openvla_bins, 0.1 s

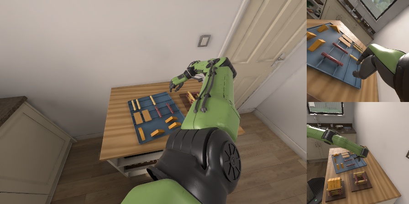R 152 -85 771, -20 61 76, -95 8 -31, 13, tips 15 27 124, 15 67 125, 6 43 74, -10 40 66. Base. Head -52 46. Camera 618, 0 -69 -72

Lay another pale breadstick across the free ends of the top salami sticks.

111 127 127 128 127 127 34 128 128 128 128 128 128 128 128 128 128 128 128 128 128 128 128 128
